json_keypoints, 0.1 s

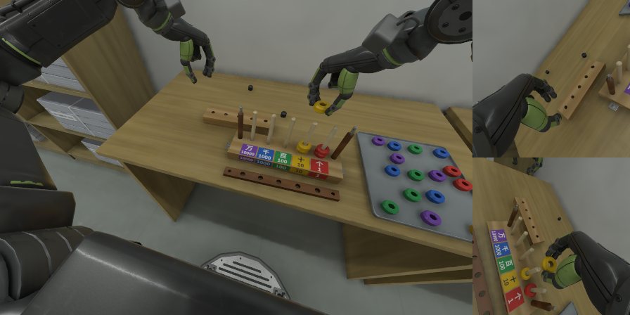R 476 -71 996, 1 2 -100, 74 67 2, 29, tips 14 25 124, 23 68 126, 6 69 125, -10 42 56, -22 42 51. L 516 253 1001, 2 -2 -100, -91 42 -3, 32, tips 15 -23 124, 24 -70 125, 6 -71 126, -10 -40 66, -21 -40 59. Base. Camera 94 22 1224, 60 18 -78, 29 -96 0
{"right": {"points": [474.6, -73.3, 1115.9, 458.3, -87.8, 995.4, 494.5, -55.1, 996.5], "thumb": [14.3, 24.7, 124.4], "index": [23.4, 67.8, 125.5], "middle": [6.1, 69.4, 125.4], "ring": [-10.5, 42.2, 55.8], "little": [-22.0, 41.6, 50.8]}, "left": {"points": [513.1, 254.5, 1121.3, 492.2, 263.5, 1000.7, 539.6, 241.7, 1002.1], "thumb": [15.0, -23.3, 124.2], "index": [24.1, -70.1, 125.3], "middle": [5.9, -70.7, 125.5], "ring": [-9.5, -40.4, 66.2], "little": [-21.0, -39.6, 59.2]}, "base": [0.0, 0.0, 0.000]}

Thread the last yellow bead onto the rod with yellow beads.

{"right": {"points": [474.1, -74.2, 1107.8, 462.2, -82.5, 987.5, 487.4, -59.7, 988.2], "thumb": [14.9, 34.8, 122.4], "index": [22.8, 63.1, 124.6], "middle": [5.7, 63.9, 123.8], "ring": [-10.2, 42.0, 55.8], "little": [-21.4, 41.1, 51.1]}, "left": {"points": [513.4, 254.9, 1121.1, 492.4, 263.9, 1000.5, 539.8, 242.1, 1001.9], "thumb": [15.3, -22.8, 124.5], "index": [24.1, -70.7, 125.5], "middle": [5.8, -70.9, 125.6], "little": [-20.7, -39.6, 59.3]}}
